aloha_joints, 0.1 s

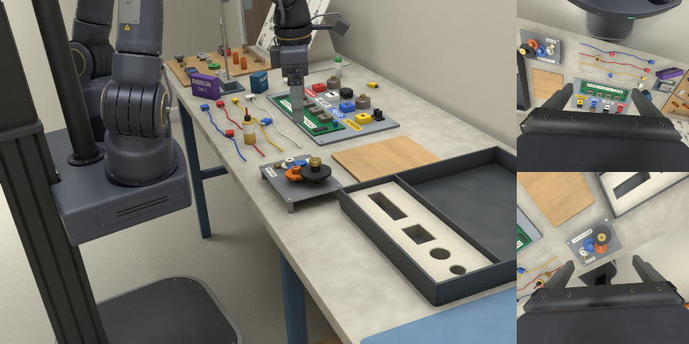R joints -58 37 -111 108 24 71 155, 330 -381 207, 0 0 -100, -54 -84 0, 110. L joints -47 29 2 70 -14 96 50, 374 -47 347, 0 0 -100, 0 100 0, 110. Torso joints 449. Camera -180 -1271 616, 37 80 -47, 88 -46 -10
[-0.819, 0.508, 0.044, 1.227, -0.249, 1.676, 0.868, 1.00, -1.011, 0.646, -1.938, 1.877, 0.411, 1.235, 2.714, 1.00, 0.449]

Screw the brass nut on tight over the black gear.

done
